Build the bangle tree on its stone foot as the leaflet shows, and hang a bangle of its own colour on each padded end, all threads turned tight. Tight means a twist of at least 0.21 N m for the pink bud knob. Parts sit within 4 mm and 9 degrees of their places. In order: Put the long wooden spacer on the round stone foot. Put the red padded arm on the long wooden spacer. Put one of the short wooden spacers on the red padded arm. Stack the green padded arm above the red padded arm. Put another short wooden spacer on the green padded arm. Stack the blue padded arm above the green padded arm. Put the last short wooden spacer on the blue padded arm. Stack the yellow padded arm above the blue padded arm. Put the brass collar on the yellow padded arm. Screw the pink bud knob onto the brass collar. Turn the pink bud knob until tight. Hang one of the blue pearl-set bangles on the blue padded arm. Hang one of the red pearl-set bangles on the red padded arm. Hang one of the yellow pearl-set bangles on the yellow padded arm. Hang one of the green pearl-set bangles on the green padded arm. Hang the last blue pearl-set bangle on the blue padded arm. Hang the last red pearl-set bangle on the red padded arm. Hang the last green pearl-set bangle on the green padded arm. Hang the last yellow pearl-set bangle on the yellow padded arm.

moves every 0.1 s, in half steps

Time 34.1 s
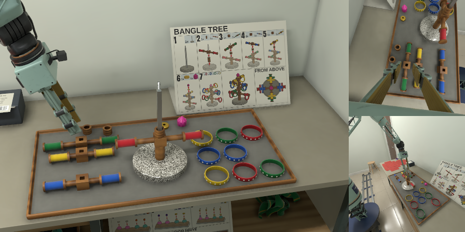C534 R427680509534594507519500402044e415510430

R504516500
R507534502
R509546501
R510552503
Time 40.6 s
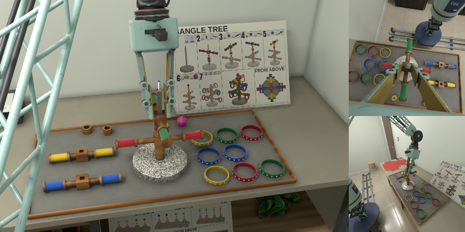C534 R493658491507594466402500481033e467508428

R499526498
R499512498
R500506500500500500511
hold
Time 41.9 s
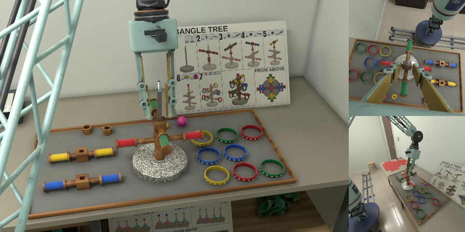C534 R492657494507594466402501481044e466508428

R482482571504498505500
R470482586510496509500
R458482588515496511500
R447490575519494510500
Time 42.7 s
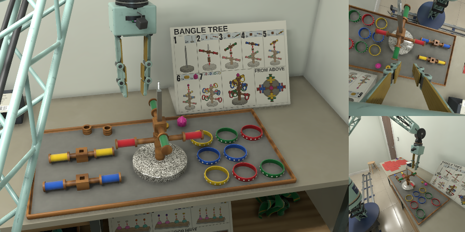C534 R471658521499599483405494470044e458514434

R426570524520484503500
R429576522520484501500
R433578521519484499500
R444568517515490501500
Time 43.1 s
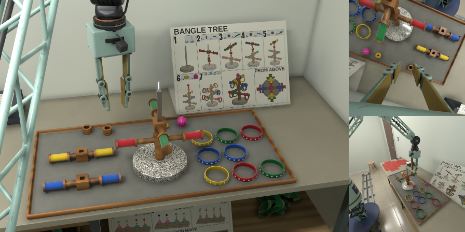C534 R457673526500600495409498459044e450516437

R456556512511494500500
R471538509
R481524507
R493510503
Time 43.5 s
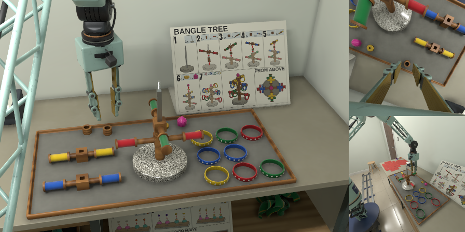C534 R450682528501600499410500457044e446520440

R496504501
hold
hold
hold
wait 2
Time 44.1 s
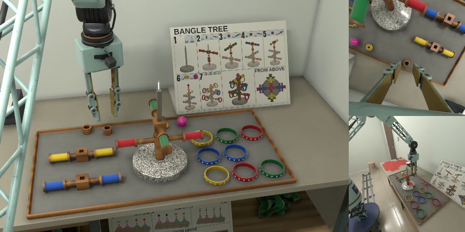C534 R449683528500600500410500457044e446520440

R500510500500498500500
R500520500
R500536500
R500548500
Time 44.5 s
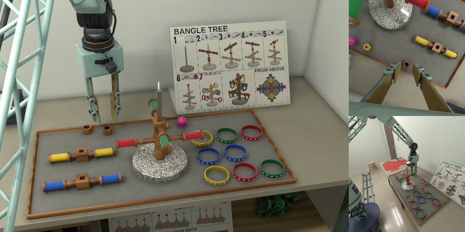C534 R449688528500600500410500456044e446522441

R500552500
R500546500
R500532500
R500522500503500501476
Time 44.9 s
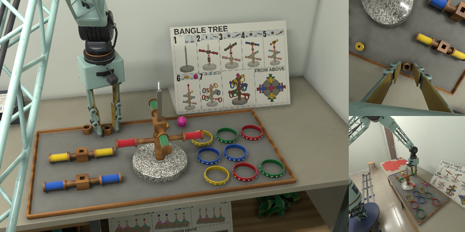C534 R449697528500600500410500456044e446528445

R499510498
R502504499
hold
R500500500
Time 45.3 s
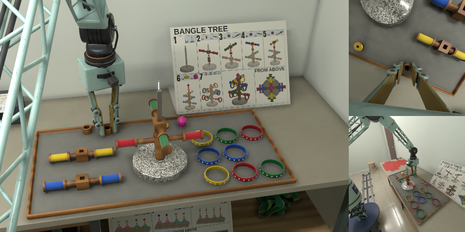C534 R449698528500600500410500456028e446528446

hold
hold
R500500500500500500490
hold
hold
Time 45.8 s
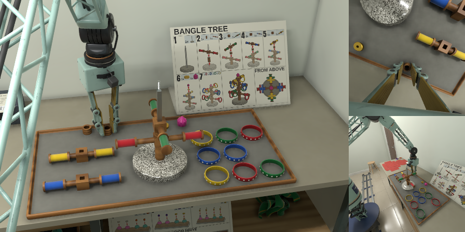C534 R449698528500600500410500456028e446528445

hold
hold
R500490500
R502476499
R507450495500498500500
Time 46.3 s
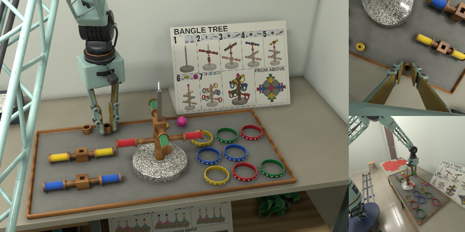C534 R450695528500600501410500456028e446527445

R513430489499494498500
R524416478497488499500
R534410472497482499500
R540408466497478499500
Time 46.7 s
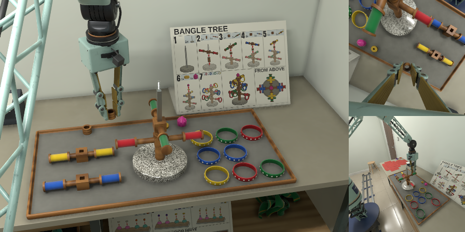C534 R454679524501600501414501448028e448515436

R542408463499478496500
R543412460497478497500
R543412460497478497500
R546414457496480500500
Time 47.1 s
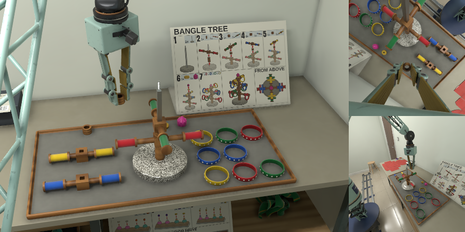C534 R464658515502600502425503434028e452500423

R546414457496482500500
R546416457496484500500
R548416456496484500500
R551418453496484500500
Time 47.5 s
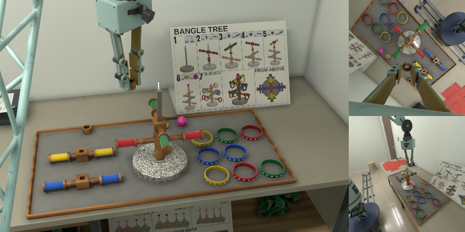C534 R472642507501600502433503426028e457489410

R555422452496484500500
R556428449496484501500
R558436450496486501500
R557456453496490501500
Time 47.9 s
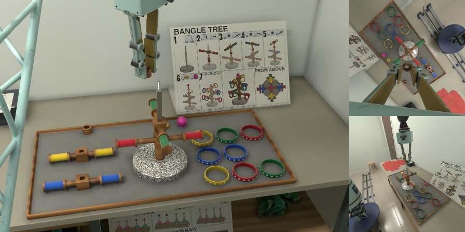C534 R486625495500600502443501418028e462480397

R552478461496494501500
R537496473
R522504485
R511506494
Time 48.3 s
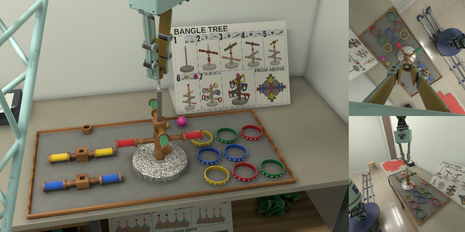C534 R492624490499600501444500417028e466477393

R506504498
hold
hold
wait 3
R500510500
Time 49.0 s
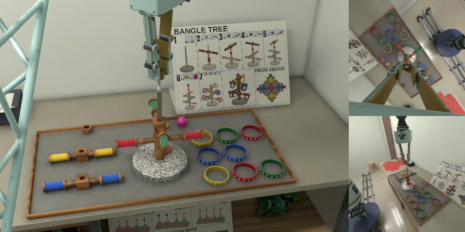C534 R493624490499600500444500417028e466478393

R500520500
R500530500
R500532500
R500532500
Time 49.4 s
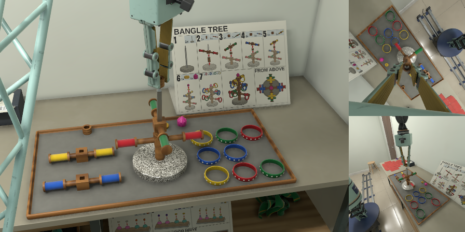C534 R493631490499600500444500417028e466479396

R500534500
R499542498
R500552500
R500564500
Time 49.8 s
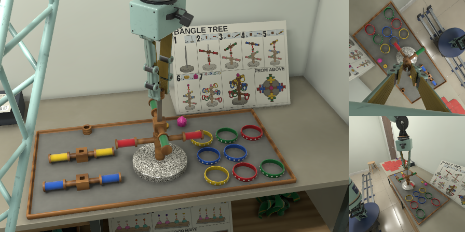C534 R493639490500600500444500417028e467482400

R500570500
R500574500
R500566500
R500546500
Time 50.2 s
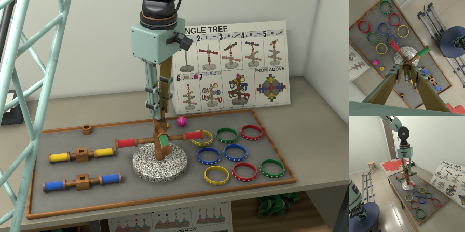C534 R493655490499600500444500417028e470489407

R500528500
R499512498
R500506500502500499516
hold
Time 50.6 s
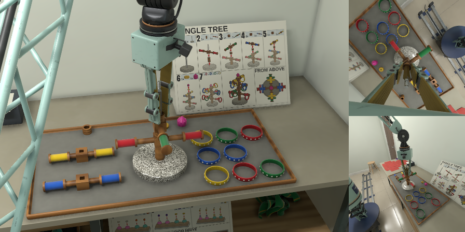C534 R493658490500600501444500417036e470490409

hold
hold
hold
hold
R500490500
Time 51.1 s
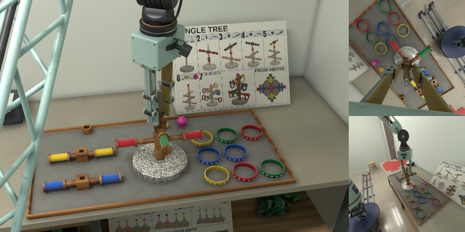C534 R493658490500600501444501417044e470490409

R498480501
R493478505500498500500
R481482511501496502500
R459490522499490503500
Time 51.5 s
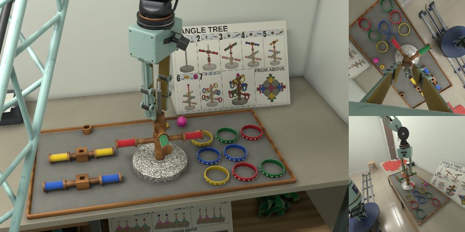C534 R490653492499600501446500416044e469488407

R438494529499482503500
R419508530500474504500
R412516520501468508500
R409530502502464510500
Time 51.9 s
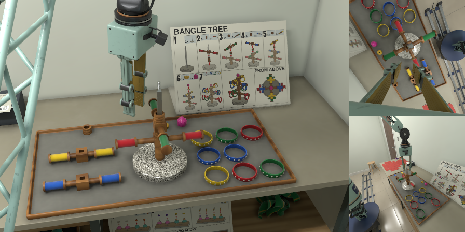C534 R475654496496600500461499408044e462490411

R412540486502464512500
R420548468504466516500
R429552452503468518500
R439554440501468519500
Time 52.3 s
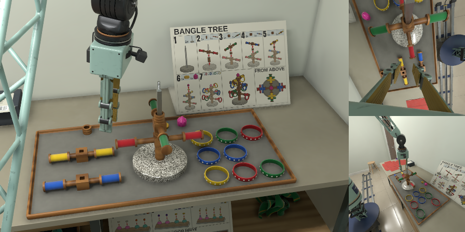C534 R457666489487599499489498401044e457492414

R448556434501468521500
R457552431502468523500
R465548430500470523500
R472540436500476522500
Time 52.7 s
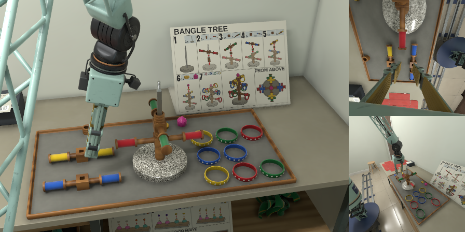C534 R448675476476597496509499400044e459494416

R476534447499482520500
R482520464499488513500
R488510479498494507500
R494504489500498504500
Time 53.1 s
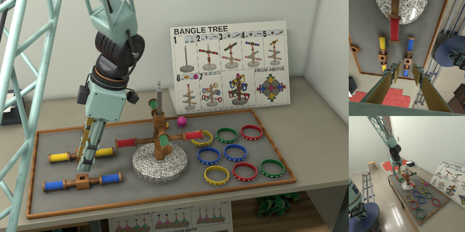C534 R444680468467594494519500402044e462496418

R498502494
hold
R499500498
hold
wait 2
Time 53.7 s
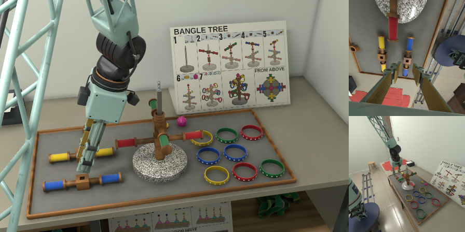C534 R444680468466594494519500402044e462497418

R498508501
R496518500
R493536498
R492548496
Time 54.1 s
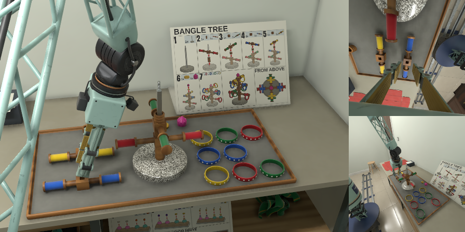C534 R443684467466594493519500402044e462499421

R493552498
R493546498
R496532500
R496520500500500500480
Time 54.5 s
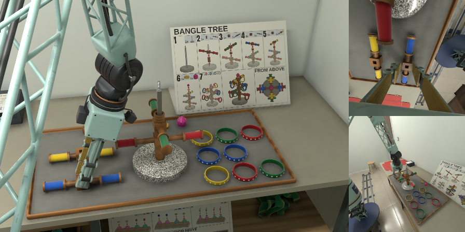C534 R441694467466594493519500402044e462506427

R497508499
R500504500
R500500500
hold
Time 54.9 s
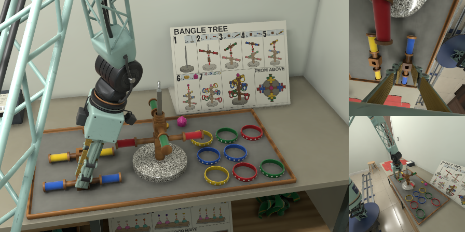C534 R441695467466594493519500402033e462507428

hold
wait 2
R500488500
R502472499
R509446501
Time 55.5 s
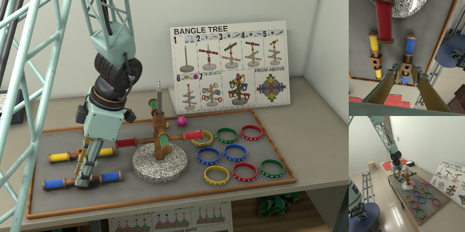C534 R441692467466594493519500402033e462505426

R518426502
R532410505501502502500
R543404507501504504500
R550404509502504506500
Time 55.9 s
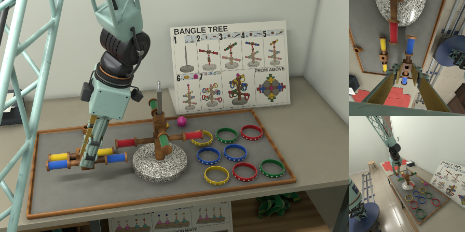C534 R447674468466594496517502402033e464493414

R555406509501504504500
R557408511501504504500
R560410512501504504500
R562412513
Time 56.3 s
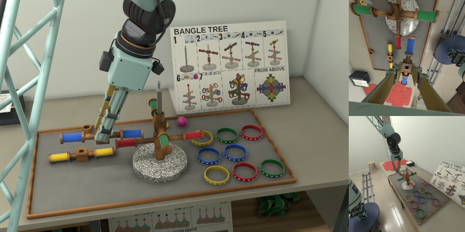C534 R460654470463593499514505401033e469484401

R563412515
R565412518497498499500
R567414520497496497500
R569418525497494497500
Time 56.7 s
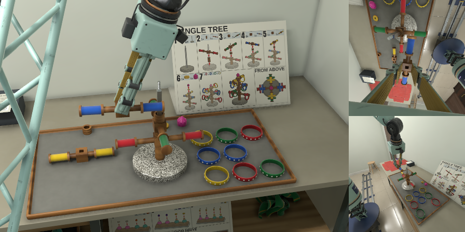C534 R471638473463593498515504401033e473479392

R569422530496494495500
R570434538494494496500
R566448546
R556474552497498499500
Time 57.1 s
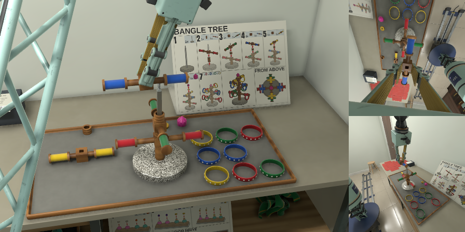C534 R488621481466594494519500402033e477480393

R542494550
R524508542
R512512527
R505508513
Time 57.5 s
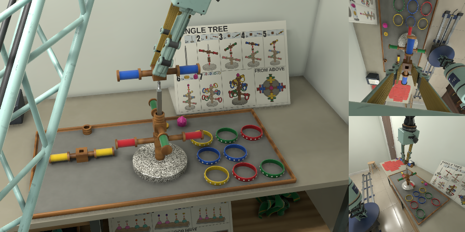C534 R494620489466594492520499402033e481486400

R502504506
hold
hold
hold
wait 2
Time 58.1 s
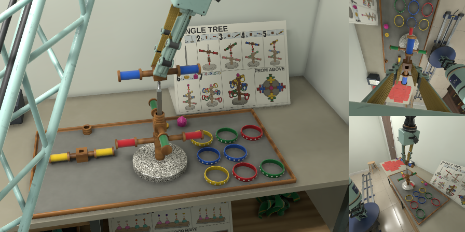C534 R494621490466594494519500402033e481486400

R498508501
R496518501
R497526503
R501528502
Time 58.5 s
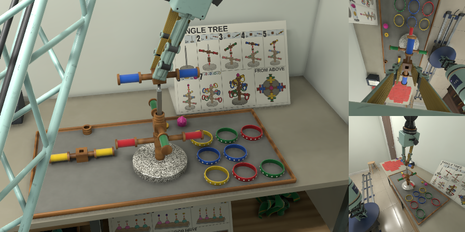C534 R494624491466594493519500402033e482487401

R500530500
R500530500
R500532500
R500536500
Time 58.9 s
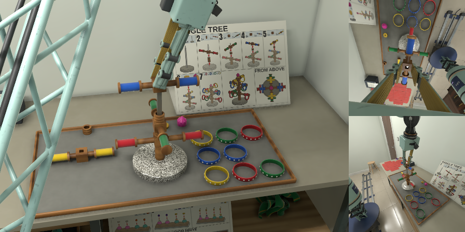C534 R494631490466594493519500402033e483490404

R501550502
R499562503
R499564503
R501558502
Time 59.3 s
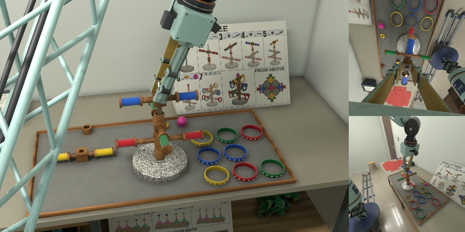C534 R494642490466594493519500402033e485494408

R501542502
R501524502
R499510503
R499506503500500500511
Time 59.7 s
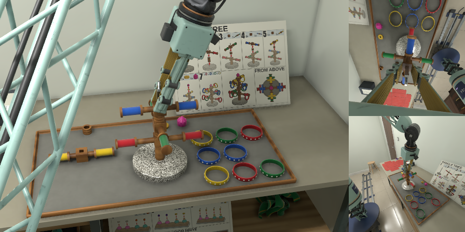C534 R494649490466594493519500402033e486497411

hold
hold
hold
hold
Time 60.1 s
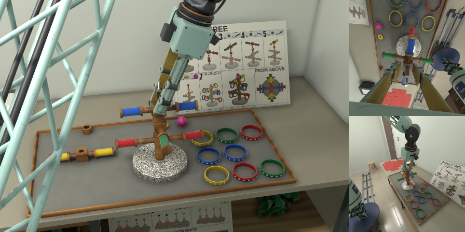C534 R494649491466594493519500402044e486497411

hold
R500488500
R500472500
R500446500
